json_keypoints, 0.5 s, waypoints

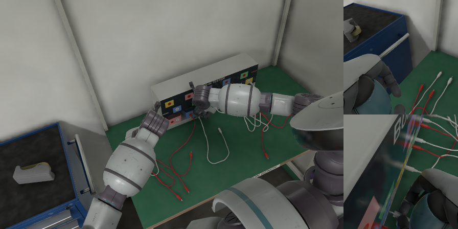R 797 -96 42, 31 38 -87, -3 -91 -41, 0, tips 25 46 133, 27 69 135, 9 56 78. L 636 250 214, 17 -29 -94, -49 -85 18, 7, tips 24 -39 133, 26 -78 136, 9 -54 93. Base. Camera -124 405 1190, 64 -25 -73, -43 -90 -8
{"right": {"points": [759.8, -142.5, 146.1, 796.9, -87.3, 45.7, 796.3, -105.6, 37.4], "thumb": [24.5, 45.7, 132.7], "index": [27.2, 69.2, 135.3], "middle": [9.0, 56.3, 78.5]}, "left": {"points": [616.3, 284.8, 327.4, 629.8, 238.3, 216.8, 642.8, 261.1, 212.0], "thumb": [24.0, -39.1, 132.7], "index": [26.4, -78.1, 135.6], "middle": [8.5, -54.3, 92.5]}, "base": [0.0, 0.0, 0.000]}

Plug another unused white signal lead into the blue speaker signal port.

{"right": {"points": [765.3, -143.1, 146.1, 802.7, -87.9, 45.9, 802.1, -106.2, 37.6], "thumb": [26.5, 56.8, 127.4], "index": [29.3, 58.3, 128.2], "middle": [9.0, 56.3, 78.1]}, "left": {"points": [616.2, 284.6, 327.1, 629.6, 237.9, 216.5, 642.8, 261.0, 211.7], "thumb": [23.7, -38.6, 132.7], "index": [26.0, -77.6, 135.5], "middle": [8.5, -54.5, 92.1]}, "base": [0.0, -0.1, 0.000]}
